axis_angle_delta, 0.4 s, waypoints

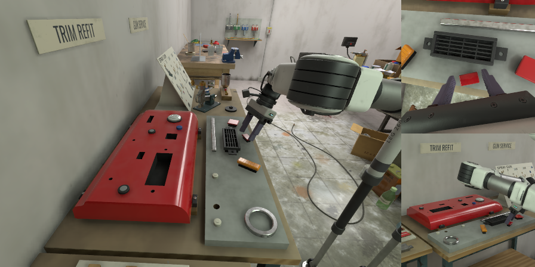R 619 -188 894, 37 16 -91, 39 -92 0, 57. Base. Camera 752 481 1275, 6 -86 -51, -100 -8 3

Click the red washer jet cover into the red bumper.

position: 0.0 0.0 -0.5
